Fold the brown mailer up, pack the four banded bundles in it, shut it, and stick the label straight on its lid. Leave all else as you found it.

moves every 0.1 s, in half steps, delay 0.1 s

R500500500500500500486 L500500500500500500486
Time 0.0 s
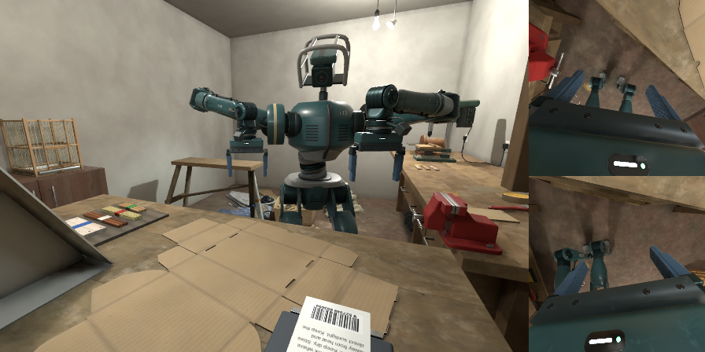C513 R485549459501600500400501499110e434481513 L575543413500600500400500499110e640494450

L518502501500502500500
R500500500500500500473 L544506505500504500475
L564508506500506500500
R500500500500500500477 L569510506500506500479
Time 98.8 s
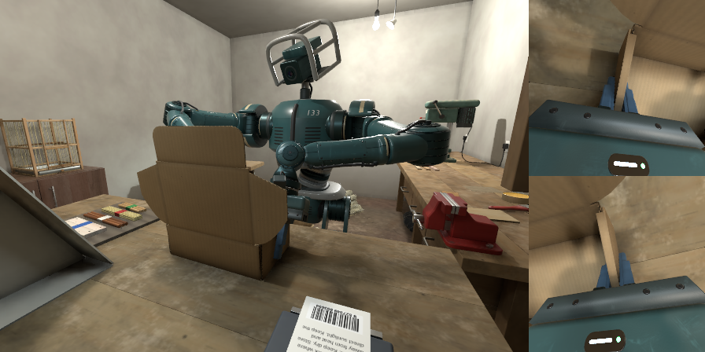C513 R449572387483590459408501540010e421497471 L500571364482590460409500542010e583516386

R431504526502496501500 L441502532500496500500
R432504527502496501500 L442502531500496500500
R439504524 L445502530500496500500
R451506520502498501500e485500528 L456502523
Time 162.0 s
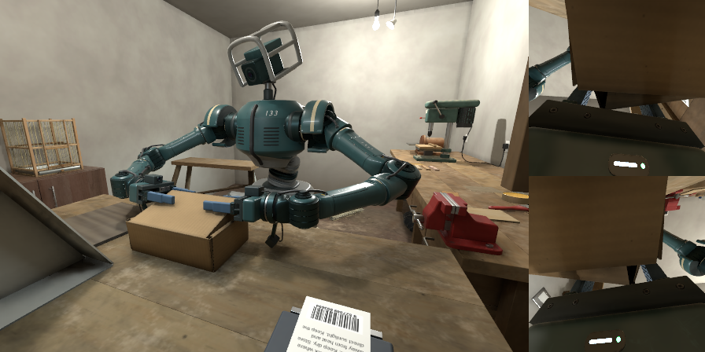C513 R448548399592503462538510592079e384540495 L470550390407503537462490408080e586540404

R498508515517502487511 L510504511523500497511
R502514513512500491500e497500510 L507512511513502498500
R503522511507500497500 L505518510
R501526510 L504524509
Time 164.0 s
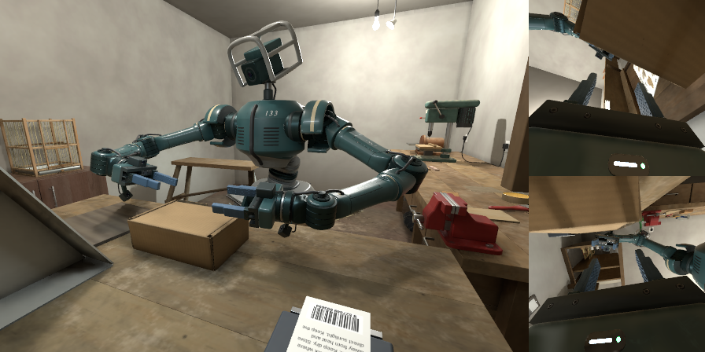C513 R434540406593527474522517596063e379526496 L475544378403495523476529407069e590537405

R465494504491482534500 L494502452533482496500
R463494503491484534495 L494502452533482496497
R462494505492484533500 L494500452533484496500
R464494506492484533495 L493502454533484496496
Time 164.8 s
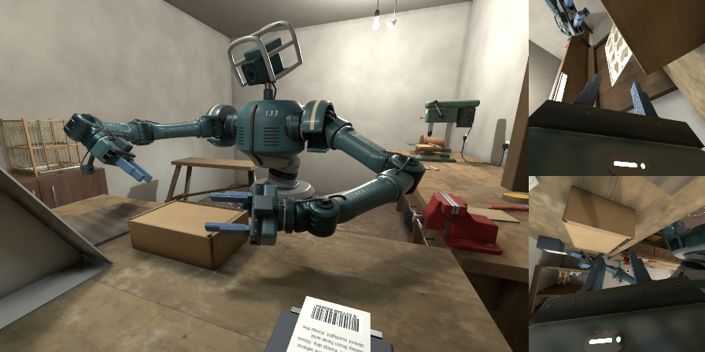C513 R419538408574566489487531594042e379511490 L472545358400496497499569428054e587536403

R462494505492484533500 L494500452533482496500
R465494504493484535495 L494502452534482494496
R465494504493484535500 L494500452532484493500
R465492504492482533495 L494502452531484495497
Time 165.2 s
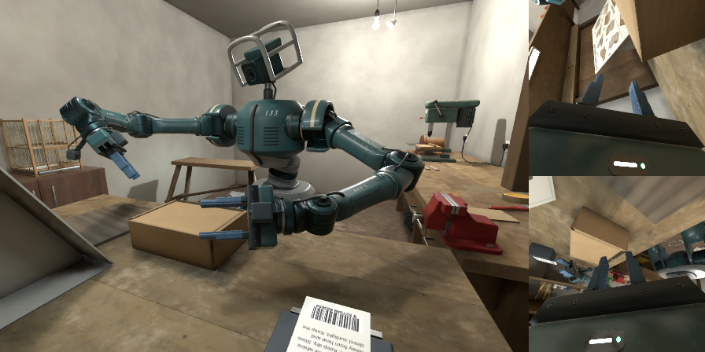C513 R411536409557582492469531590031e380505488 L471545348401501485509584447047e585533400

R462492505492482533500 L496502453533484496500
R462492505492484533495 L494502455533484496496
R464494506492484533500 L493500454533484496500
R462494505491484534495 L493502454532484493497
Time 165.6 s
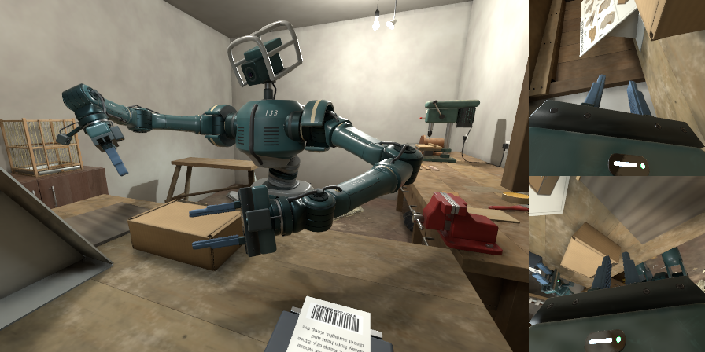C513 R403535410538592493452526583021e380500489 L469545338404508475516594470040e581528397

R462494505491484534500 L494502452532484493500
R464494506492484533494 L494500452531484495496
R465492504492484533500 L494502452533482496500
R465492504492484533500 L493502454534482494497
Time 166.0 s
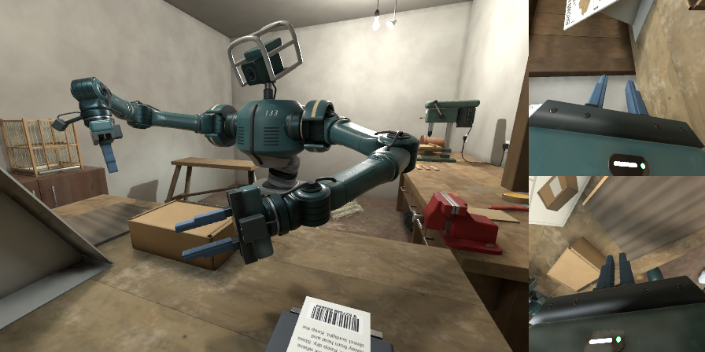C513 R396534412515598490437518576010e380496491 L468545328407518467521598494033e576519393

R465492504491484534500 L496502453534484494500
R462494505492484533490 L496500453531484495496
R463494503492484533500 L494502452531484495500
R466494506493486531500 L494502455531484495500
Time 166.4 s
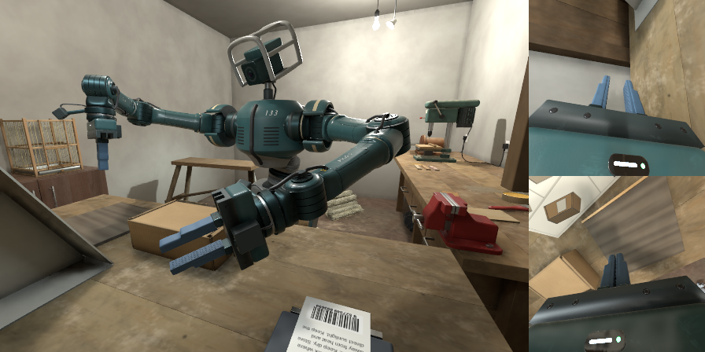C513 R388532412493598484426506567000e379494494 L467545318412529462523595520026e567509389

R479496504495490520500 L497500470521490496500
hold
hold
hold
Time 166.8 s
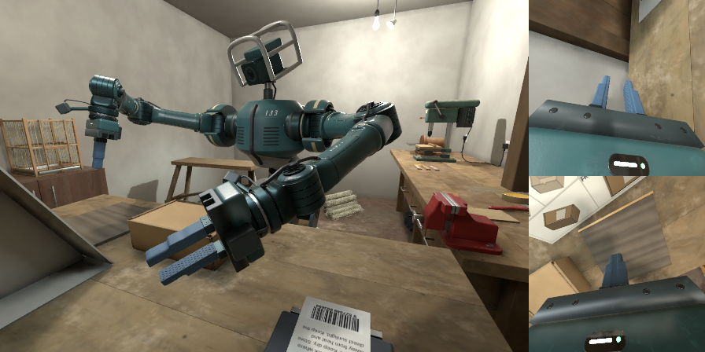C513 R385532413485597481423500564000e378494496 L466545314414534461524593529026e562505388

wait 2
B499501505
B495503518
B491505536
B487506552
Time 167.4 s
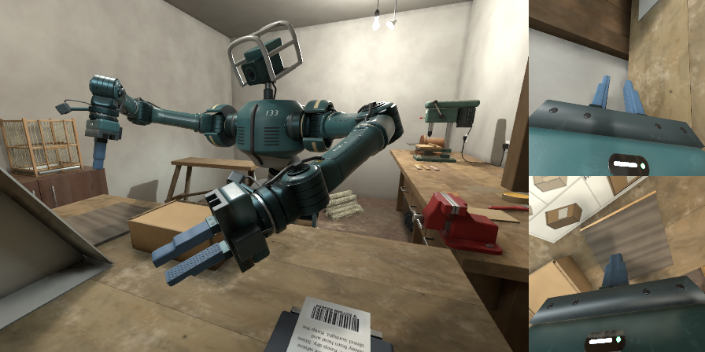C513 R389532410486597481421501561000e380494490 L473546314416534458523593530026e570505392

B484507562
B483507564
B485507559
B488505548
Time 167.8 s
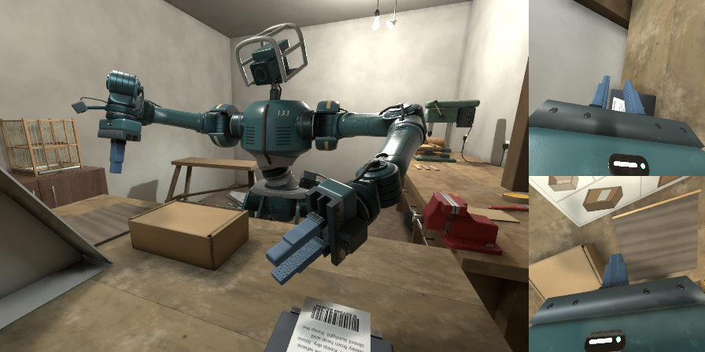C513 R413532395489597479411500546000e390494473 L513545316424534444517593533026e594505410

B492504531
hold
R497500501500500500500
hold
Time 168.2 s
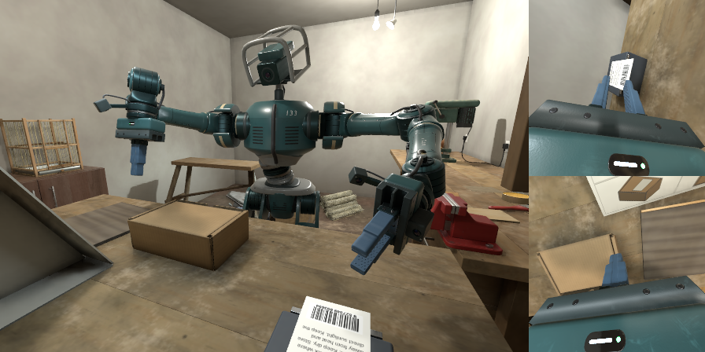C513 R425532390491597478408500540000e394494468 L530545319429534439514593534026e601505416

hold
hold
hold
hold
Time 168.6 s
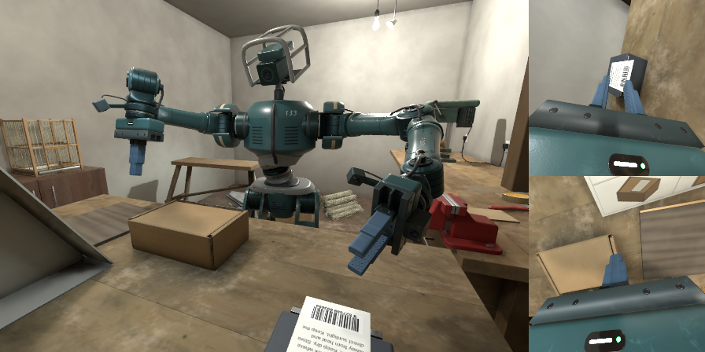C513 R424532390491597478408500540000e394494468 L529545318429534439515593535026e600505416

hold
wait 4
L488522493484502507500
L477544484471502513500
L473560475468500514500e465622500
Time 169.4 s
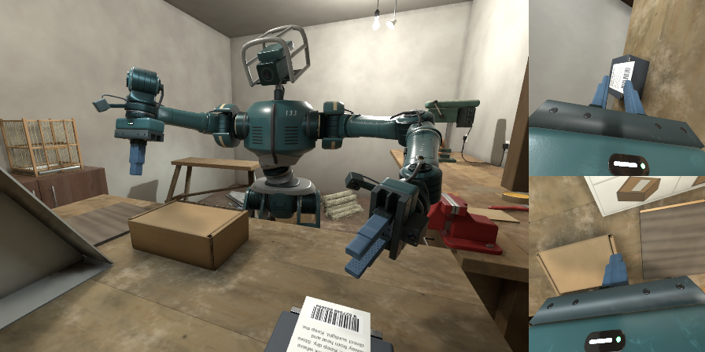C513 R424532390491597478408500540000e394494468 L527550317427525437511596525026e600516416

L470546468474498512500e441596497
L470530473484498507500
L477516479493500503500
L487502487
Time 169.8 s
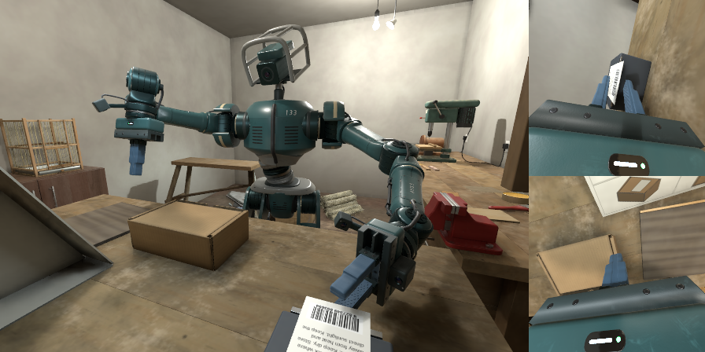C513 R424532390491597478408500540000e394493468 L521557311426513434506599513026e588529415

hold
hold
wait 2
L500500500500500500487
hold
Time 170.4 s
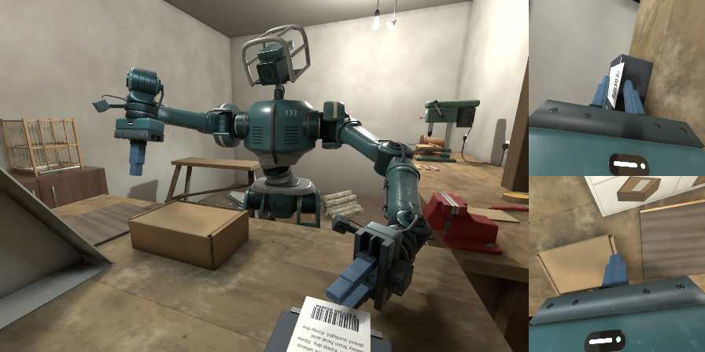C513 R424532390491597478408500540000e394493468 L520557311426513434506599513025e587529414

hold
hold
L500500500500500500487
hold
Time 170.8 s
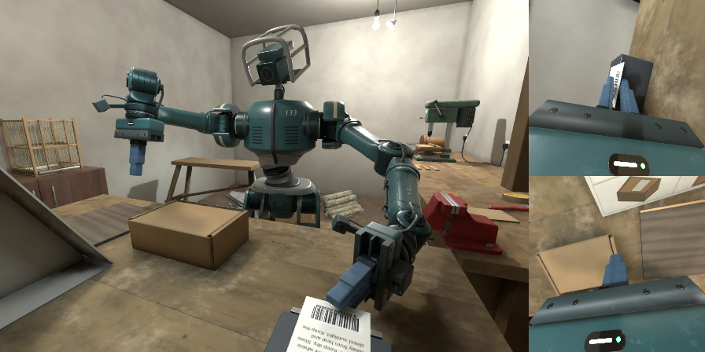C513 R424532390491597478408500540000e394493468 L520557311426513434506599513004e587529414

hold
hold
hold
hold
L501504503
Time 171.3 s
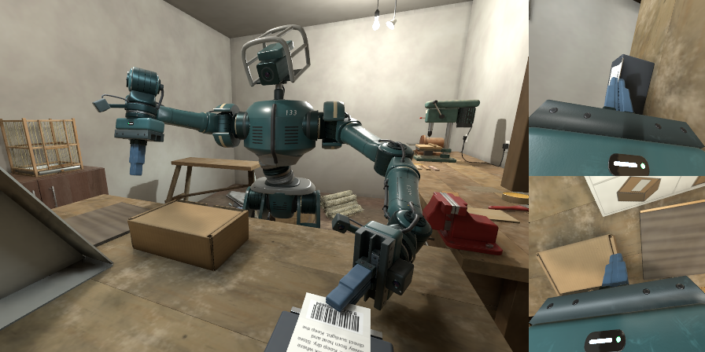C513 R424532390491597478408500540000e394493468 L520556311426512434505599512000e587529414

L507496516
L513484529
L514468534503500499500
L513456522504500498500
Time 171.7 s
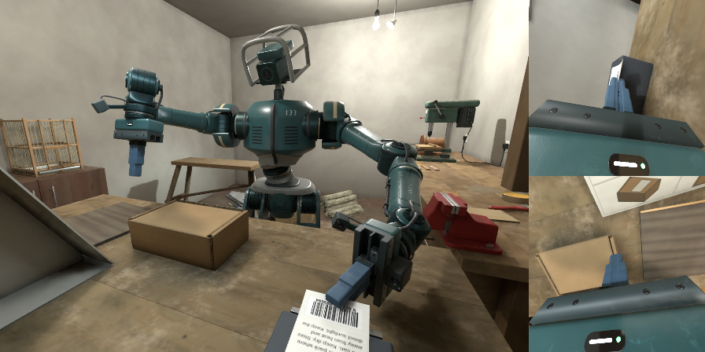C513 R424532390491597478408500540000e394493468 L522554314426513434506599513000e595527416

L503456511504500498500
L501458505504500498500
L501454505505500499500
L504454505505500499500
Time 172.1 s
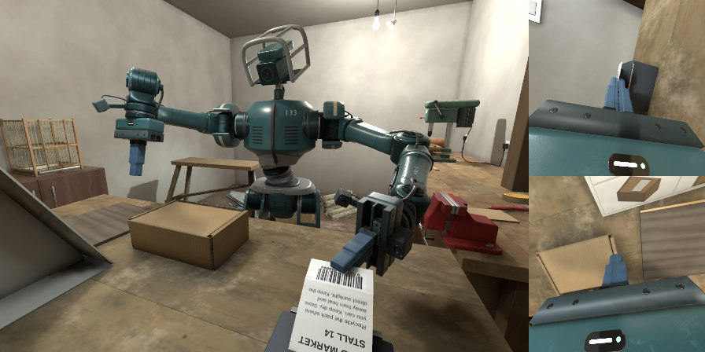C513 R424532390491597478408500540000e394493468 L523546316426515434507599515000e599521416

L501454505504500498500
L501458505504500498500
L502472504
hold
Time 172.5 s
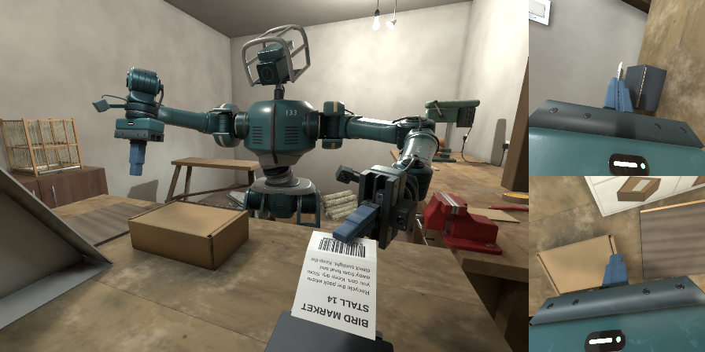C513 R424532390491597478408500540000e394493468 L523536318427518434508598519000e602510416

hold
hold
hold
hold
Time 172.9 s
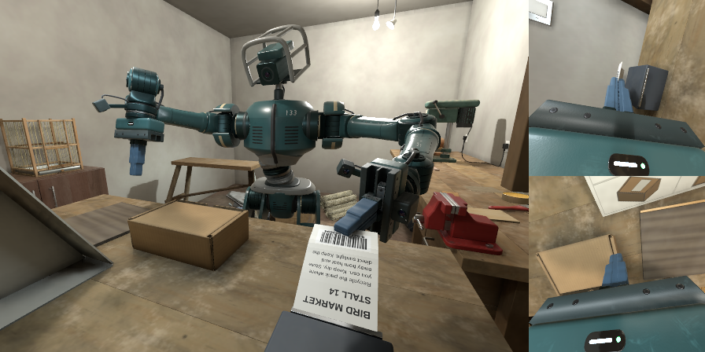C513 R424532390491597478408500540000e394493468 L524535318427519435508598519000e602510416

L497500501
L496500500
hold
hold
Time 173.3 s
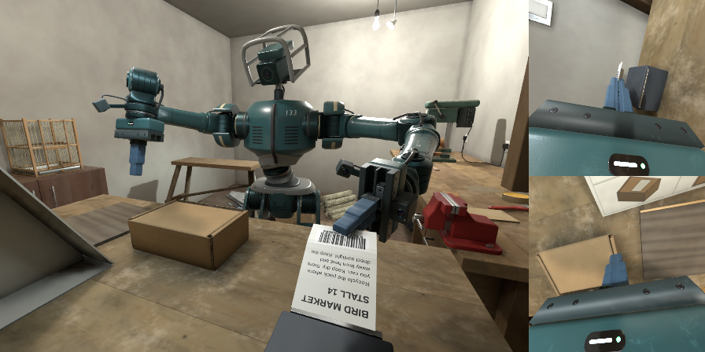C513 R424532390491597478408500540000e394493468 L523535318427519435508598519000e601510416

hold
L469500533501500498500
L439502566
L424502585503502499500
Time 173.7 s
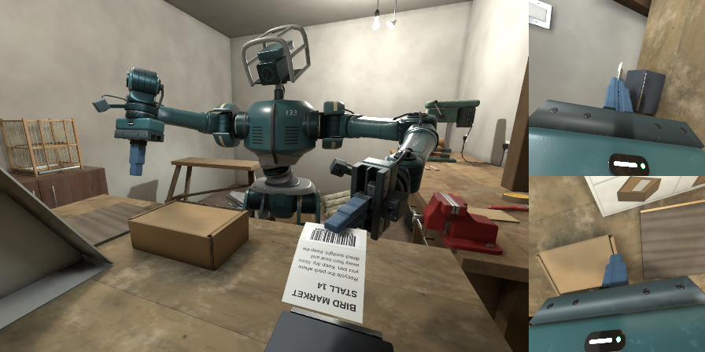C513 R424532390491597478408500540000e394493468 L517535324427519435509598519000e603510417

L427504582
R503500499 L426504581
L424504580
L424504580
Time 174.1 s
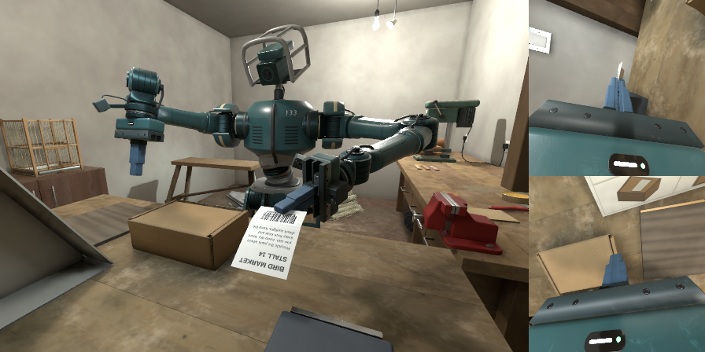C513 R424532390491597478408500540000e394493468 L502536341427520435509598520000e603512417

L425504583503502499500
L426504581
L426504581
L426504581
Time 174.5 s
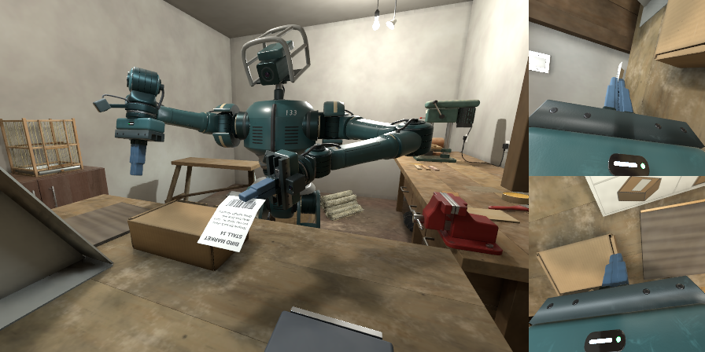C513 R424532390491597478408500540000e394493468 L486537358426521436510597521000e597516415

R502500501 L426504581503500499500
L424504580
L424504580
R501502498 L426504581
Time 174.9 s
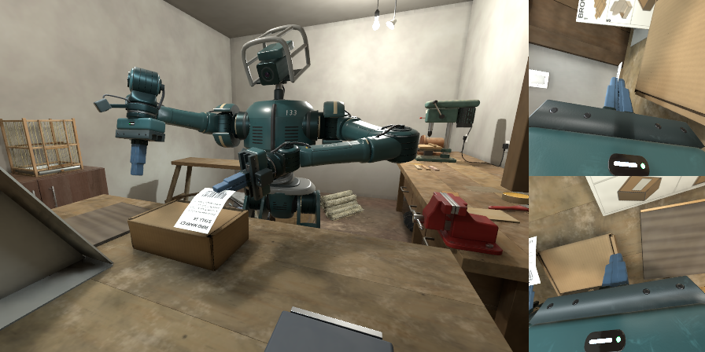C513 R424532391491597478408500540000e394493468 L470538375426522436510597523000e585520412

L426502581501502498500e423510489
L426504581e416506492
L431504575503500499500e418508497
L457502549
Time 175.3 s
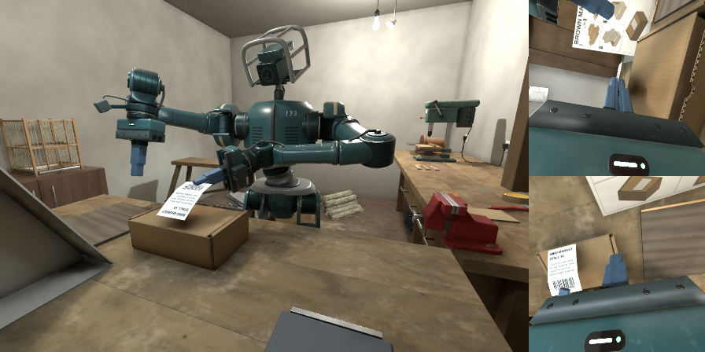C513 R425532390491597478408500540000e394494468 L457539390426523437511597523000e573521410

L484500519500500500500
hold
hold
hold
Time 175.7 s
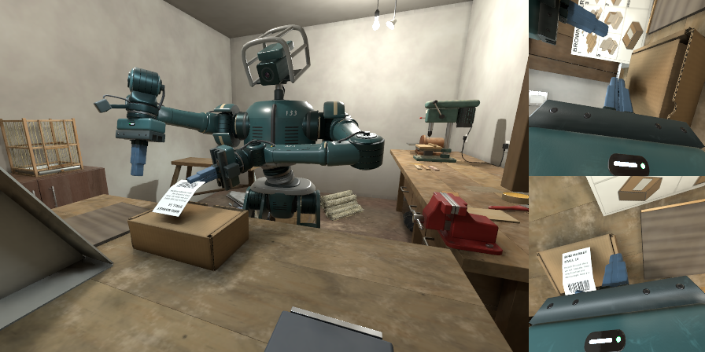C513 R425532390491597478408500540000e394494468 L453539394426524437511597524000e566522410

hold
hold
L501500498
R499500502
hold
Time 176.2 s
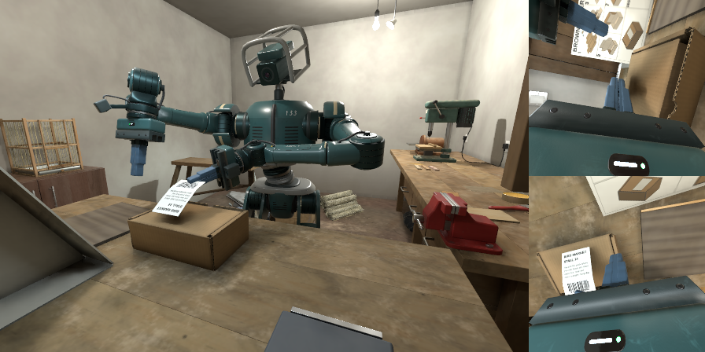C513 R425532390491597478408500540000e394494468 L453539394426524437511597524000e566522410

hold
hold
R523506486503500499500 L499512502
R544510473 L498524503
R557514467504500498500 L498530503500502500500
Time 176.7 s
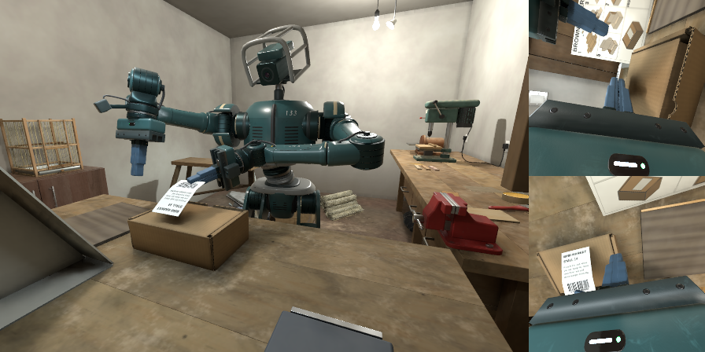C513 R427533389491597479408500540000e397494464 L453540394426524437511597523000e566524411

R555514467504502498500 L501528503
R553514469505500499500 L500528504500502500500
R553516469505500499500 L500528504
R550524472504500498500 L500528504
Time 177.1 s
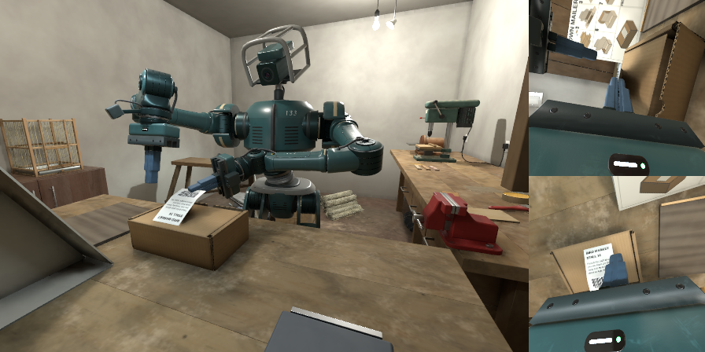C513 R439536382492598483408500540000e406494455 L453547394425524438511597523000e566528412

R542536476 L501526505
R525550485 L502528508
R510558495500500500500 L504526509
R503558499 L503516507
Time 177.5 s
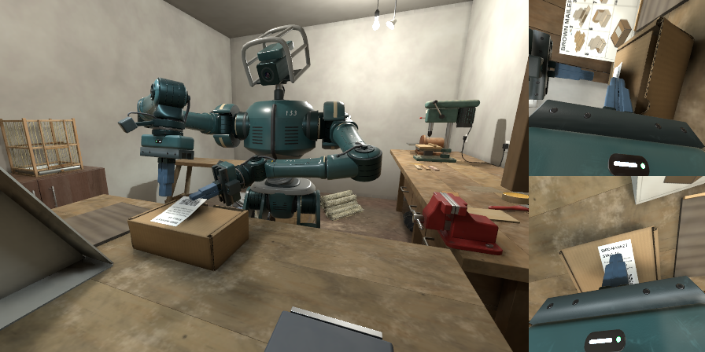C513 R446542378493598484408500540000e410497451 L453551396425524438511597523000e566531413

R500554500
R499550502
R499546502 L500500500500500500514
R500530500 L500500500500500500508
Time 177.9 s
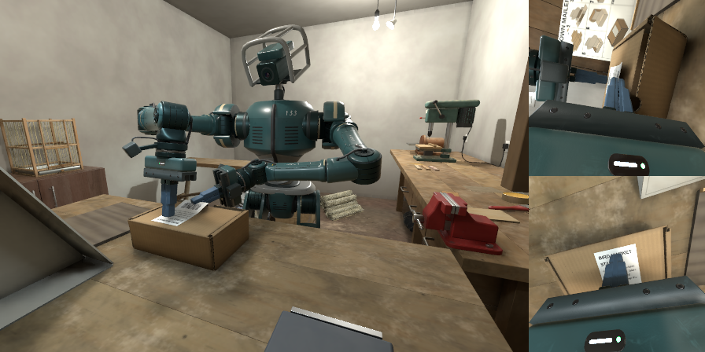C513 R446555378493598484408500540000e409503450 L453554396425524438511597523000e567533413

hold
hold
L500500500502500501506
hold
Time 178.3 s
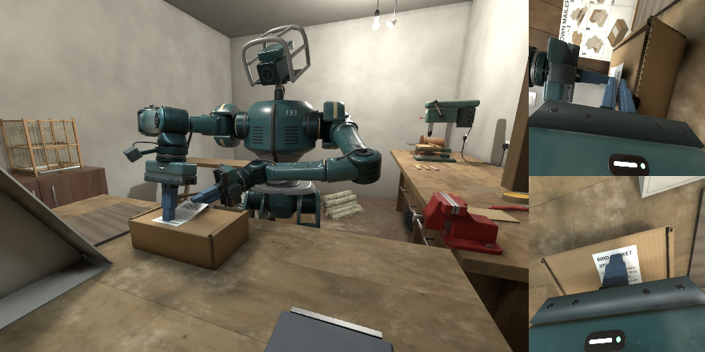C513 R446555378493598483408501540000e409503450 L453553397425523438511597523006e567533413

hold
hold
L503500502
L528488526e521488496
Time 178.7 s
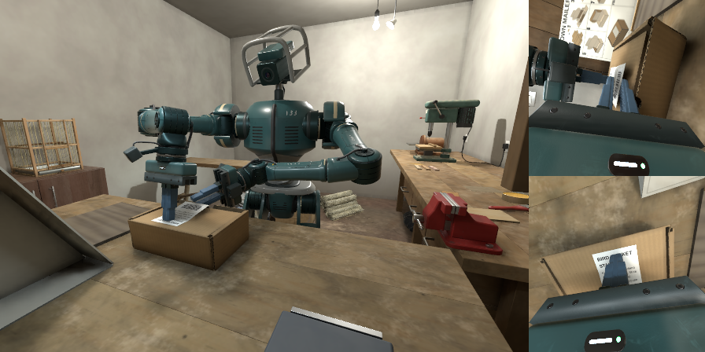C513 R446555378493598483408501540000e409503450 L454553397425523438511597524012e567533413

R501518503 L555474552500500500504
R502498508 L561460558
R508478519 L552456550501500498505
R517472538 L545452546
